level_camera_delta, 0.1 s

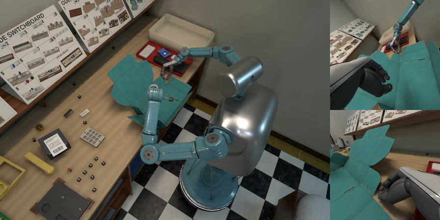R 102 1195 1131, -12 70 -70, -99 -1 17, 4, tips 15 37 125, 21 56 125, 4 56 125. L 21 1045 825, 0 99 10, 15 10 -98, 12, tips 16 -35 123, 21 -60 124, 4 -63 125. Base. Camera 2017, 7 81 58, 100 -8 0

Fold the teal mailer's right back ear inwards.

R474500505497503500499t500500500i500500500m500499500 L511535517496494501497t500495499i499503499m500502500 B500500500
